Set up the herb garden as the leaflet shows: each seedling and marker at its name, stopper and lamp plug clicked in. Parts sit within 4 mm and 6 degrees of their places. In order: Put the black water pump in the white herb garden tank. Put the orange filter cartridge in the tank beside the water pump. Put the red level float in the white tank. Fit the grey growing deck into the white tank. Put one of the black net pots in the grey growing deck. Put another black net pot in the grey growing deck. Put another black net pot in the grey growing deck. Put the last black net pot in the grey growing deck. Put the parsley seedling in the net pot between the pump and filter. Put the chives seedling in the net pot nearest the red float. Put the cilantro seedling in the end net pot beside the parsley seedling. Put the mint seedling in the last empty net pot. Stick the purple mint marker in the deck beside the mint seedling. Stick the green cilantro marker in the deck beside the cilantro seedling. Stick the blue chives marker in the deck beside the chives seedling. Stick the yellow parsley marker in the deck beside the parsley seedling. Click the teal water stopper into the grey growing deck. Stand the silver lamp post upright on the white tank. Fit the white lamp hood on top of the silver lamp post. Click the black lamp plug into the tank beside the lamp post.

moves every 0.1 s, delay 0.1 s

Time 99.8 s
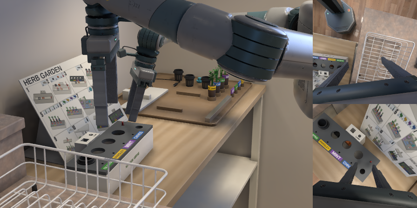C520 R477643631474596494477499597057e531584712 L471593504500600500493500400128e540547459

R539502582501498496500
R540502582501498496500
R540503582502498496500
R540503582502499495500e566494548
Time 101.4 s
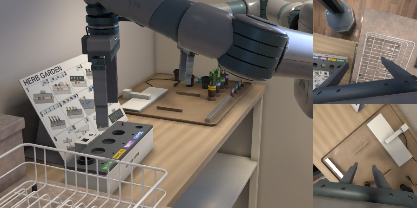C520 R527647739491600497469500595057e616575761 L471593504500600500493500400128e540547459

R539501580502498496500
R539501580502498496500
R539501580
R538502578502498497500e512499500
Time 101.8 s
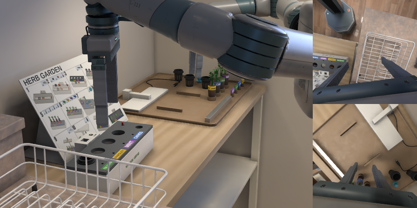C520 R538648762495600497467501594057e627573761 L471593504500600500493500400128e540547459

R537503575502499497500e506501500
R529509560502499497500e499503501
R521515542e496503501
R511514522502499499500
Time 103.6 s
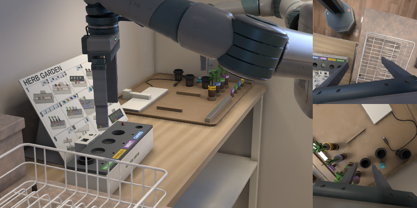C520 R554653795500600500465500594057e631573760 L471593504500600500493500400128e540547459

R500523500
R500519500
R501511499
hold
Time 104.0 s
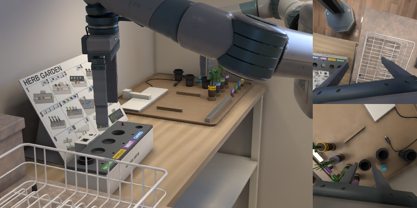C520 R553660796500600500465500593057e629574761 L471593504500600500493500400128e540547459

hold
R501499499
R501499499500501500482
hold
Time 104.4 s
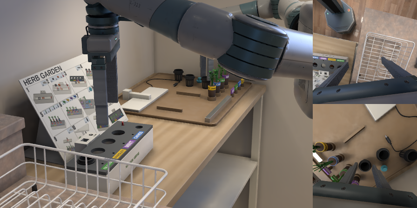C520 R553661795500600500465500594057e629574761 L471593504500600500493500400128e540547459

hold
hold
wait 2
R499484496
R497470492
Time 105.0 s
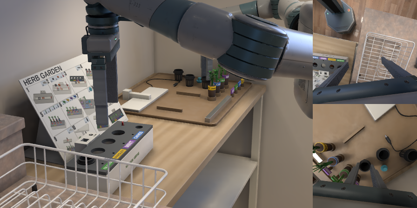C520 R553661795500600500465500594040e629574761 L471593504500600500493500400128e540547459

R491460479
R485462465500499500500
R477469448
R470477435
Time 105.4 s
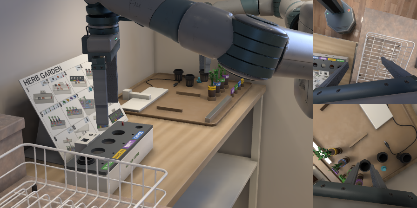C520 R550649788500600500465500594040e630573760 L471593504500600500493500400128e540547459

R466484426500499500500
R464488422
R465490421
R464491420499499500500
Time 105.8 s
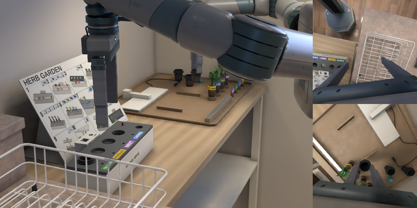C520 R538644765500600501464499593040e625573761 L471593504500600500493500400128e540547459

R464492420e451507499
R464492420e445506497
R464492421499499500500e440505493
R464491421e437504490
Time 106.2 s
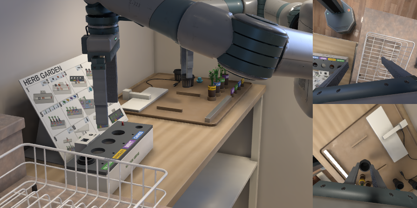C520 R526642739500600501463500593040e611576761 L471593504500600500493500400128e540547459

R465491421e434503486
R465491421500499500500
R465492421
R464492421
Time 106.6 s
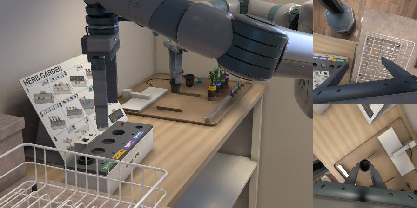C520 R514639713501600501462500593040e590577757 L471593504500600500493500400128e540547459

R464492421499499500500
R464491421
R464491421e430499456
R465491421499499500500e431497450
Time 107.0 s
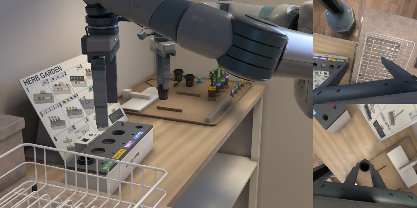C520 R502637687501600500462500592040e566578746 L471593504500600500493500400128e540547459

R465492421e435495447
R465492421500498501500
R464492421
R464491422
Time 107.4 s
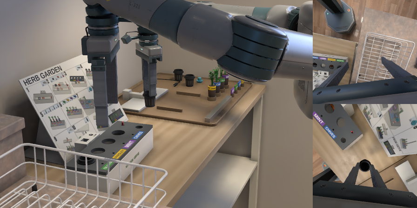C520 R490635661501600500460500592040e544577729 L471593504500600500493500400128e540547459

R465492422
R465492422499499501500
R465492422
R464491422
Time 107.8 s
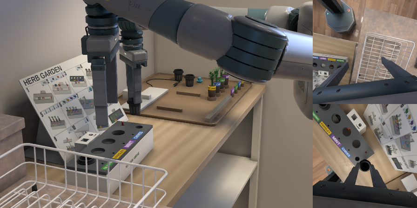C520 R478632635501600501460500591040e527575707 L471593504500600500493500400128e540547459

R464491422500499501500
R464492422
R464494423
R465496425499499501500
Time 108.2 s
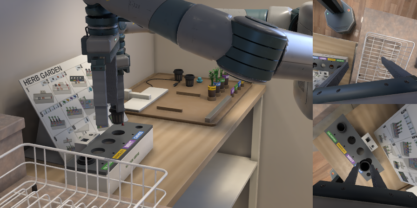C520 R465630609502600501459500591040e516573680 L471593504500600500493500400128e540547459

R468504432
R473514443499499502500
R482525462
R490529480
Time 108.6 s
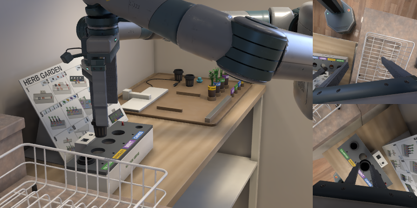C520 R455632586502600500458501591040e513571650 L471593503500600500493500400128e540547459

R496523494
hold
hold
hold
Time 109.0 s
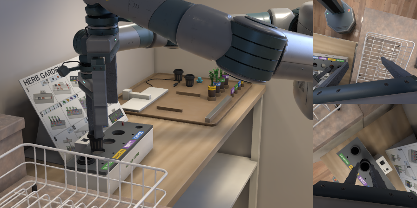C520 R453639583501600500458500591040e513575643 L471593504500600500493500400128e540547459

hold
hold
hold
R502499504
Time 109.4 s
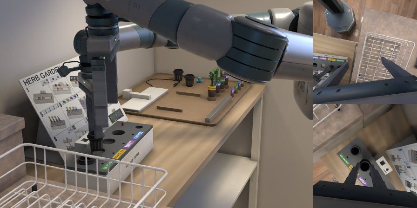C520 R453639583500600500458500591040e513575643 L471593504500600500493500400128e540547459

hold
hold
R502499502
hold
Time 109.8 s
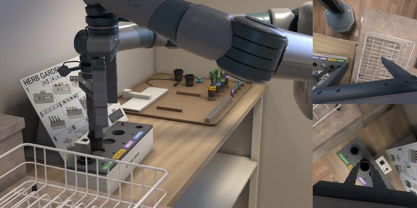C520 R453639583500600500458500591040e513575644 L471593504500600500493500400128e540547459

hold
R503506501
R504513500
R504521500
R503523501
R502522501
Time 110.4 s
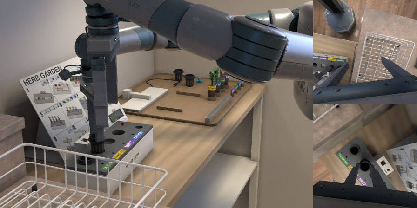C520 R454642583501600500458500591040e513577645 L471593504500600500493500400128e540547459

R502517501
R502512501
R502509501
hold
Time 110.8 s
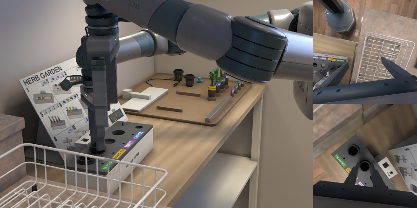C520 R454649583501600500458500591040e513581645 L471593504500600500493500400128e540547459

R501502501
R501500501
hold
hold
R502500501500500500513
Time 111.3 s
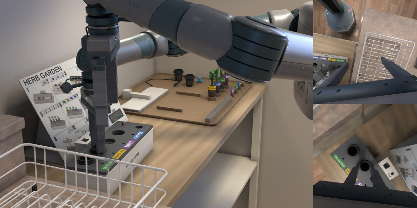C520 R454651583500600500458500591040e513582645 L471593504500600500493500400128e540547459

R502499501
hold
hold
hold
hold
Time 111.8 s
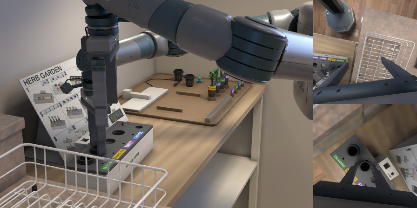C520 R454651583501600500458500591053e513582645 L471593504500600500493500400128e540547459

hold
R502485505
R505474512500500500503
R512472531
R521481551
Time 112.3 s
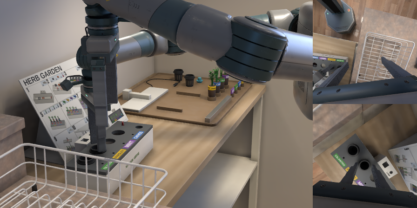C520 R454649584501600500458500591053e513580646 L471593504500600500493500400128e540547459

R526491570500501500500
R530497579
R532500583
R533501584
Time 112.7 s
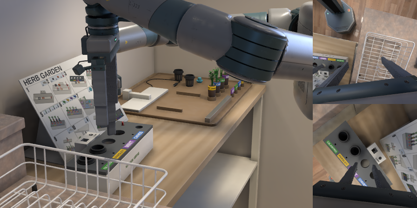C520 R461643603499600500458500591056e514579670 L471593504500600500493500400128e540547459

R533501584500501499500
R533502584
R533502584
R532503584
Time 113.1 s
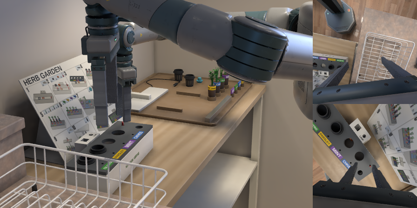C520 R471643630499600500459500591056e523580699 L471593504500600500493500400128e540547459

R532502584501501499500
R532502584
R532501584
R532501584500501499500
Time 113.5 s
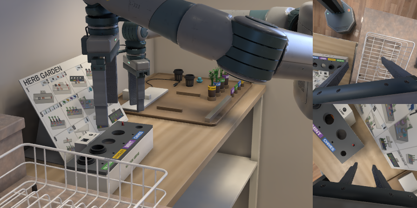C520 R481644658499600500460499591056e538581722 L471593504500600500493500400128e540547459

R532502583e556496550
R533502583500501499500
R532502583
R532501583500501500500
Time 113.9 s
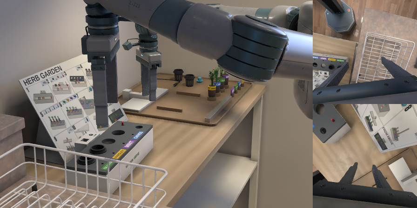C520 R491645685500600500460500592056e557580740 L471593504500600500493500400128e540547459

R532501582
R532501582501502500500
R532501582
R531501582
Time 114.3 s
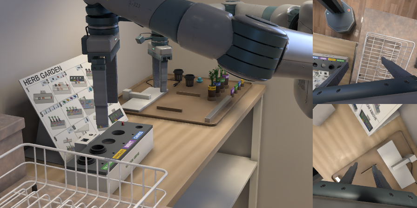C520 R502646713500600500461500592056e578579752 L471593504500600500493500400128e540547459

R531501582
R531501582
R532501582500501500500
R532501582
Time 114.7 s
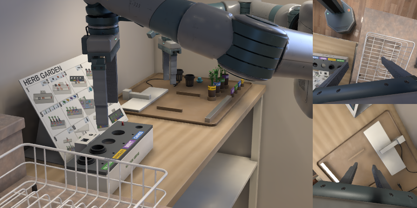C520 R511646740500600500462500593056e595578758 L471593504500600500493500400128e540547459

R532501582501501500500
R532501582501501500500
R531501582
R531500582501501500500
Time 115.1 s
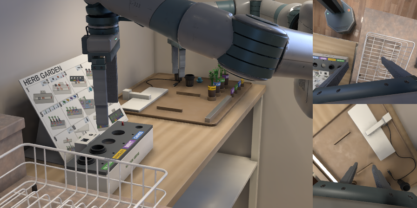C520 R522647767500600499463501593056e607577760 L471593504500600500493500400128e540547459

R531501581
R530503576501501500500
R524509561
R517515542502501500500e491501499 Le498500502
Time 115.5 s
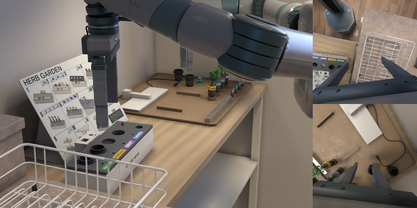C520 R530648791500600499464501593056e610577760 L471593504500600500493500400128e540547459

R509514522
hold
hold
hold
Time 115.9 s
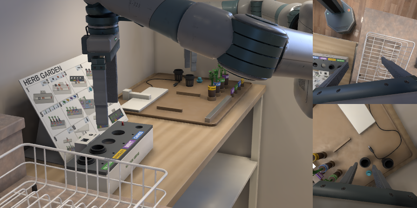C520 R536652806500600500465500594056e608577760 L471593504500600500493500400128e540547459

hold
hold
hold
R500498497
hold
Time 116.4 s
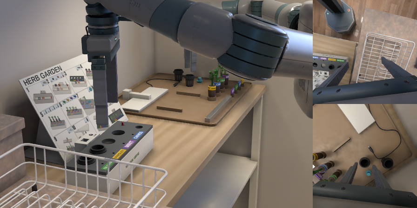C520 R536653806500600500465500594056e608577760 L471593504500600500493500400128e540547459

R500498497
hold
hold
R500510499
R500520499499500500500
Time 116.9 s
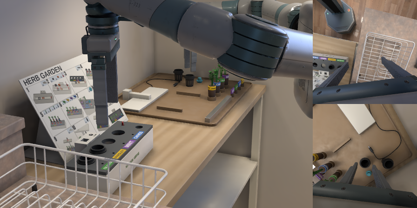C520 R535652805500600501465500594056e608577760 L471593504500600500493500400128e540547459

R500524498
R500520499
R501512499
hold
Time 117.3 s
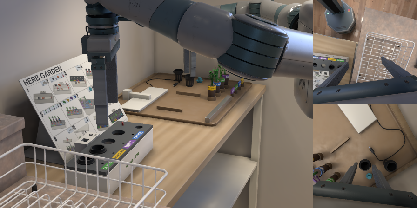C520 R535659805501600499465501594056e606579760 L471593504500600500493500400128e540547459

R501500498
hold
hold
R501498499500500500482
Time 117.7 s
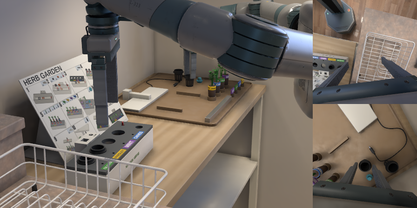C520 R535661805500600500465501594056e606579760 L471593504500600500493500400128e540547459

hold
hold
hold
R501499499501500500497
hold
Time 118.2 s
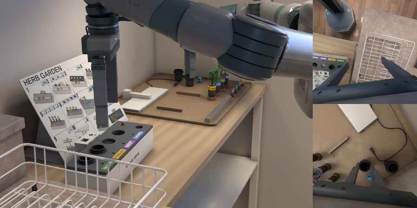C520 R535661805500600499465501594041e606579760 L471593504500600500493500400128e540547459

hold
R501498499
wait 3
R499484496
R498470491
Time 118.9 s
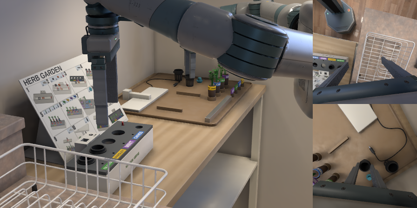C520 R535661805501600500465500594040e606579760 L471593504500600500493500400128e540547459

R493461479
R488461465
R482468447500499500500
R477475434
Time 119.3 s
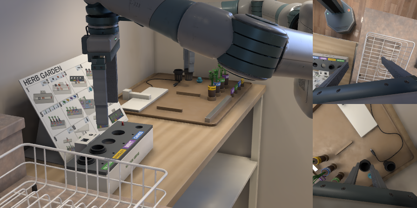C520 R533651800500600500465500594040e609577760 L471593504500600500493500400128e540547459

R473482424499499500500
R472487420499499500500
R471490418
R471491417499499500500
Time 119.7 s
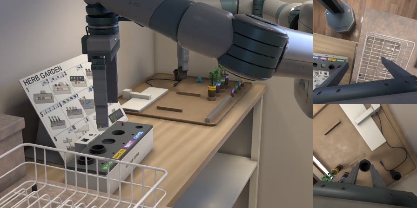C520 R525644777500600501464499593040e609576760 L471593504500600500493500400128e540547459

R471491417499499500500e467500495
R471491417e461500493
R472491417499499500500e457499491
R472491418499499500500
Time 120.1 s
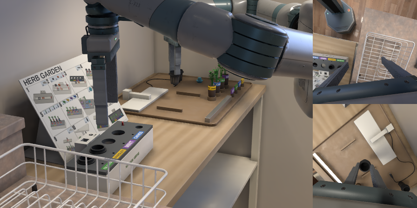C520 R515641750500600501463499593040e600576759 L471593504500600500493500400128e540547459

R472491418
R471490419499499500500
R471491418
R471491419499499500500
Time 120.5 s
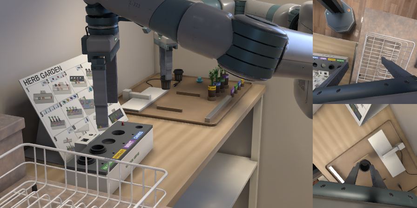C520 R505639723500600501462499593040e584577755 L471593504500600500493500400128e540547459

R472491418e439498469 Le498499502
R472490419499499500500
R472490419
R472491419500498500500
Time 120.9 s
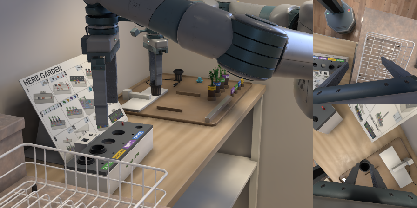C520 R495636697500600500461500592040e565576745 L471593504500600500493500400128e540547459

R472491419
R472491419
R472491419e445494443
R472491419499499501500
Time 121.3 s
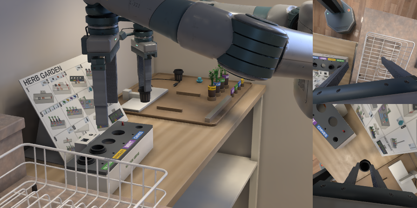C520 R486633670501600501460500592040e545576730 L471593504500600500493500400128e540547459

R472491419
R472490420
R472491420500499501500
R472491420
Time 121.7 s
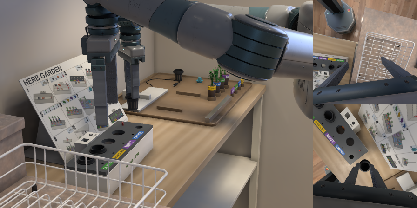C520 R477631647501600500459500591040e528573709 L471593504500600500493500400128e540547459

R472493420
R472495421499499501500
R475504429
R479514440499499501500
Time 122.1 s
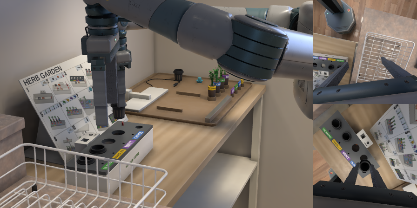C520 R466628616501600501459500591040e517571683 L471593504500600500493500400128e540547459

R486524461
R493529480500499501500
R497523494
hold
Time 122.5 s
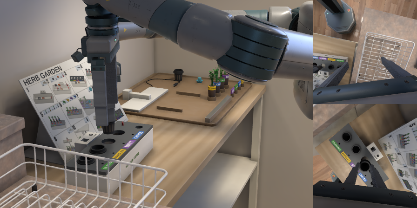C520 R460635600501600500458500591040e514574666 L471593503500600500493500400128e540547459

hold
hold
hold
hold
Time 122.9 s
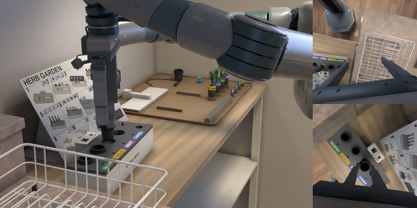C520 R460638600501600500457500590040e514576665 L471593504500600500493500400128e540547459

R502499502
R502499504
hold
hold
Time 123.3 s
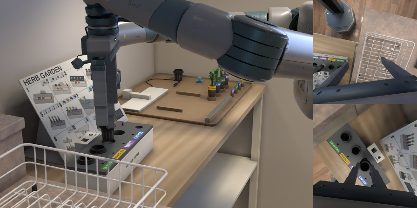C520 R460638600501600500457500590040e514576666 L471593504500600500493500400128e540547459

hold
R502500501
R502506501
R502514501
R501521501
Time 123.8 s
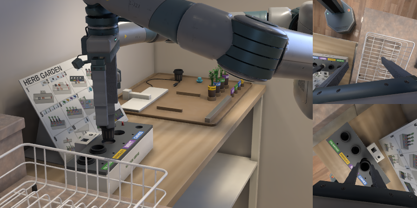C520 R460639600501600500457500590040e514576666 L471593504500600500493500400128e540547459

R501525500
R501523500
R501519500
R501514501
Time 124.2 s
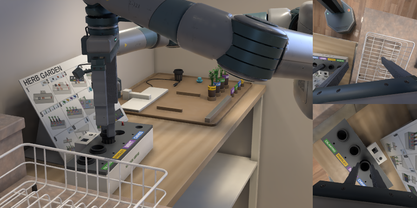C520 R460646600501600500457500590040e514580666 L471593504500600500493500400128e540547459

R502511501
hold
hold
R501500501
